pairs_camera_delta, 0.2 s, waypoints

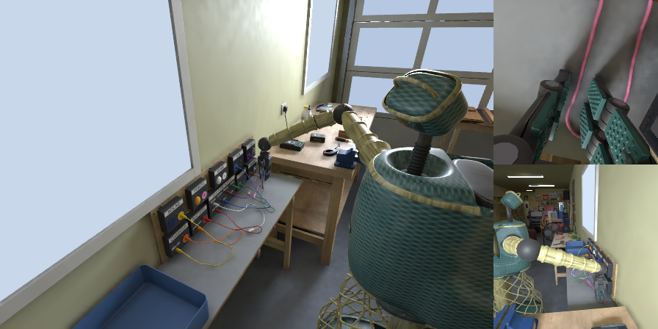R 118 77 1783, 2 88 48, -87 -22 44, 22. Base. Camera 942, -2 -88 -48

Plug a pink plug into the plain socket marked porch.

position x=+0 y=+3 z=+1 rotation rx=-0.6 ry=+0.0 rz=-0.1 grip=-22 | base forward=+0 left=+0 turn_left=+0.0
